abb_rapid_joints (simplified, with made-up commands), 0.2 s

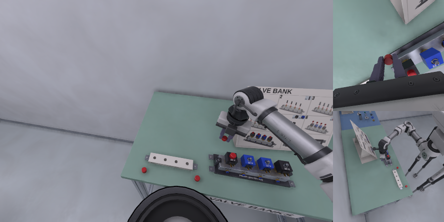R joints 86 92 -86 121 -86 93 -124, 614 -174 111, 0 0 -100, -34 -94 0, 21. Torso joints 671. Base. Camera 249 15 613, 68 13 -72, 19 -98 0
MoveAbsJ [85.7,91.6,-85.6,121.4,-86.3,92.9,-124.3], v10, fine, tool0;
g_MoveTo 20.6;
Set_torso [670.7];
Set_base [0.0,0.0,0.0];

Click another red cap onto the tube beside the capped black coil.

MoveAbsJ [93.4,92.2,-83.0,121.7,-84.3,95.0,-131.4], v300, fine, tool0;
g_MoveTo 9.6;
